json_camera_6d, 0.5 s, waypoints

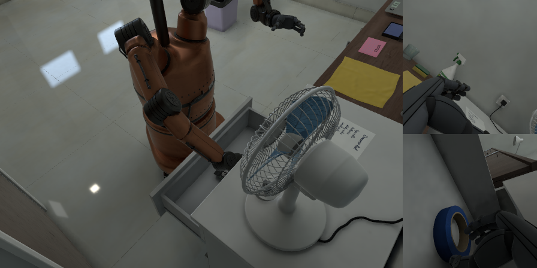R 236 146 1196, 43 65 63, 74 -65 17, 38, tips 13 14 104, 18 65 106, 3 65 105, -10 65 102. L 309 -378 1040, -21 69 -69, -97 -7 23, 81, tips 13 10 103, 18 -89 104, 3 -89 105, -11 -90 102. Camera 1094, -7 -62 -78
{"right": {"position": [0.236, 0.146, 1.196], "rotation": [-0.517, -0.389, 0.763, 0.738, -0.654, 0.166], "gripper": 0.038, "thumb": [0.013, 0.014, 0.104], "index": [0.018, 0.065, 0.106], "middle": [0.003, 0.065, 0.105], "ring": [-0.010, 0.065, 0.102]}, "left": {"position": [0.309, -0.378, 1.040], "rotation": [-0.111, -0.721, -0.684, -0.972, -0.066, 0.227], "gripper": 0.081, "thumb": [0.013, 0.010, 0.103], "index": [0.018, -0.089, 0.104], "middle": [0.003, -0.089, 0.105], "ring": [-0.011, -0.090, 0.102]}}

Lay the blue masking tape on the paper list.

{"right": {"position": [0.245, 0.160, 1.218], "rotation": [-0.514, -0.384, 0.767, 0.736, -0.657, 0.165], "gripper": 0.038, "thumb": [0.013, 0.014, 0.105], "index": [0.018, 0.064, 0.106], "middle": [0.003, 0.064, 0.106], "ring": [-0.010, 0.065, 0.102]}, "left": {"position": [0.309, -0.378, 1.040], "rotation": [-0.111, -0.722, -0.683, -0.972, -0.065, 0.227], "gripper": 0.081, "thumb": [0.013, 0.010, 0.103], "index": [0.018, -0.089, 0.104], "middle": [0.003, -0.089, 0.105], "ring": [-0.011, -0.090, 0.102]}}
